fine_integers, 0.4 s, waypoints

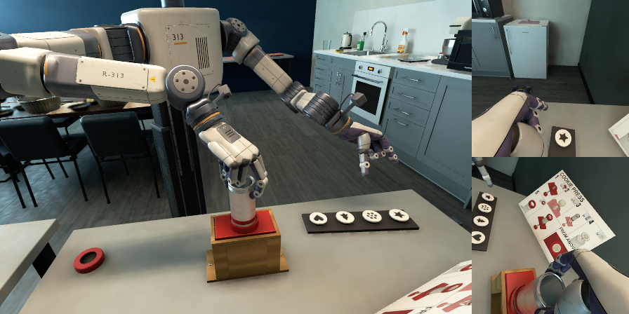R 552 -184 224, 0 0 -100, 96 28 0, 48, tips 15 15 124, 24 78 125, 6 78 125, -10 43 56, -22 42 51. L 685 190 169, 58 -16 -80, -26 -97 0, 72, tips 15 12 123, 15 -106 124, 6 -43 74, -10 -40 66, -21 -39 60. Base. Camera 874 -459 509, -69 56 -46, 66 75 -6
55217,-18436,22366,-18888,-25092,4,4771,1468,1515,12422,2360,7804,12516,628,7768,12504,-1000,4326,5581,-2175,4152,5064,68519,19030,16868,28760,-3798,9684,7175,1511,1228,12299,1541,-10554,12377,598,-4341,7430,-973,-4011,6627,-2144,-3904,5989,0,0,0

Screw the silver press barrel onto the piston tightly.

55345,-18387,22228,-26793,-16351,45,3235,1665,2561,12324,2308,7304,12466,626,7361,12455,-1039,4285,5583,-2104,4160,5126,68568,19056,16855,28755,-3789,9680,7144,1501,1195,12310,1563,-10564,12421,600,-4340,7419,-975,-4034,6649,-2063,-3891,5985,-3,1,0
